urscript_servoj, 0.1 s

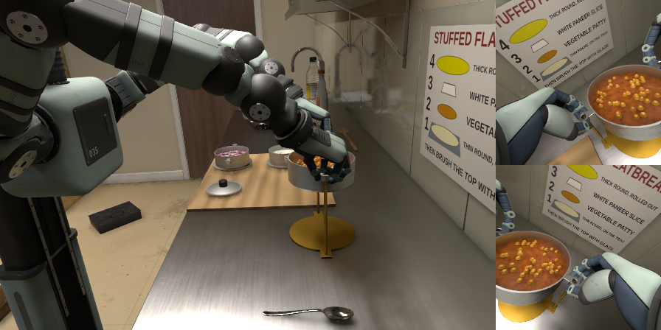R joints 138 23 27 93 13 -12 -5, 615 -133 171, -1 38 -92, 100 0 -1, 10, tips 13 29 104, 20 51 105, 5 52 104, -9 36 47. L joints 120 22 63 87 44 0 -12, 616 39 170, 1 -37 -93, -100 -1 -1, 10, tips 12 -27 104, 20 -50 106, 6 -49 105, -8 -36 46. Torso joints 761. Base. Camera 559 -727 418, -12 93 -35, 99 10 -9
servoj([2.4012, 0.3927, 0.4655, 1.6185, 0.2269, -0.2075, -0.0857]) # right
rq_move(223) # right
set_thumb([0.013, 0.029, 0.104]) # right
set_index([0.020, 0.051, 0.105]) # right
set_middle([0.005, 0.052, 0.104]) # right
set_ring([-0.009, 0.036, 0.047]) # right
servoj([2.0968, 0.3896, 1.1038, 1.5176, 0.7698, 0.0003, -0.2170]) # left
rq_move(224) # left
set_thumb([0.012, -0.027, 0.104]) # left
set_index([0.020, -0.050, 0.106]) # left
set_middle([0.006, -0.049, 0.105]) # left
set_ring([-0.008, -0.036, 0.046]) # left
set_torso([0.761])
set_base([0.000, 0.000, 0.0000])

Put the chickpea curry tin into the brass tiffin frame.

servoj([2.3571, 0.3938, 0.4578, 1.6244, 0.2051, -0.1630, -0.0964]) # right
rq_move(255) # right
set_thumb([0.015, 0.043, 0.099]) # right
set_index([0.019, 0.044, 0.102]) # right
set_middle([0.004, 0.043, 0.101]) # right
servoj([2.0594, 0.3927, 1.0851, 1.5304, 0.7343, 0.0399, -0.2215]) # left
rq_move(255) # left
set_thumb([0.014, -0.044, 0.098]) # left
set_index([0.018, -0.041, 0.102]) # left
set_middle([0.005, -0.041, 0.102]) # left
